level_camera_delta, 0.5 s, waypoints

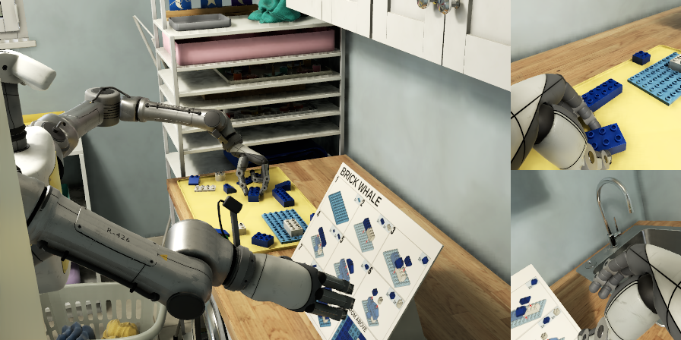R 90 552 902, 53 57 63, 76 0 -65, 49, tips 13 18 134, 25 83 135, 7 84 136, -11 84 131. L -32 771 1809, -2 88 -47, -100 0 5, 15, tips 15 -28 134, 17 -71 135, 7 -47 78, -11 -44 69. Base. Camera 796, -1 36 93, 100 4 0

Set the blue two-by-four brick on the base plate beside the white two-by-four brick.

R500500500500500500499t500500500i500500500m500500499r500501500 L501487498500499500485t500493498i500507499m500500494r500499494
